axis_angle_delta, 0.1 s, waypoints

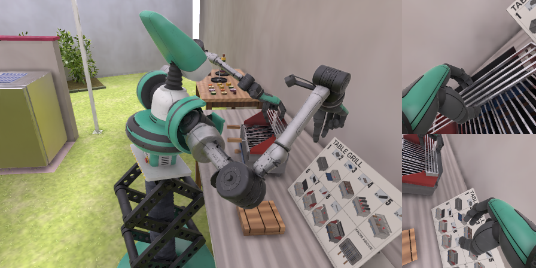R 345 -458 365, 0 0 -100, 91 42 0, 32, tips 15 23 124, 24 71 126, 6 71 125, -10 41 66, -21 40 60. L 525 -76 236, 22 -10 -97, -84 49 -24, 43, tips 16 -16 125, 24 -74 125, 7 -74 125, -11 -43 56, -22 -42 51. Base. Camera -282 -909 709, 40 79 -45, 90 -44 2

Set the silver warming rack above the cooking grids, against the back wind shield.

right position: 0.0 0.1 0.0; gripper: 3.3; thumb: 0.0 0.0 0.0; middle: 0.0 -0.1 0.0; ring: 0.0 0.0 0.0; little: 0.0 0.0 0.0
left position: -0.2 0.1 0.1; rotation: 0.55 0.57 0.60 0.3; gripper: 2.9; thumb: 0.3 -4.1 -1.4; index: -0.2 2.0 -0.5; middle: -0.2 2.0 -0.6; ring: 0.1 0.1 0.0; little: 0.0 0.0 0.0
base: 0.0 0.0 0.1
